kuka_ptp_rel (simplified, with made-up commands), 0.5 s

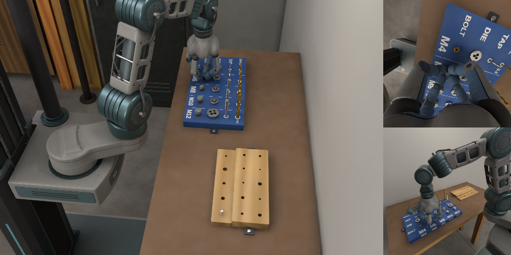R joints -23 -37 15 105 0 60 86, 395 386 47, 0 0 -100, 90 -44 0, 14, tips 0 -17 157, 16 0 156, 0 16 157, -16 0 156. Torso joints 545. Base. Camera 510 -789 980, -9 70 -71, 99 12 -2

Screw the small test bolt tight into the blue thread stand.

PTP_REL {A1 5.40, A2 -7.11, A3 1.96, A4 -3.15, A5 -0.02, A6 1.29, A7 -58.16}
GRIP(17.7)
SET_thumb({thumb_x 0.0, thumb_y -1.0, thumb_z 1.0})
SET_index({index_x 1.0, index_y 0.0, index_z 1.0})
SET_middle({middle_x 0.0, middle_y 1.0, middle_z 0.0})
SET_ring({ring_x -1.1, ring_y 0.0, ring_z 0.5})
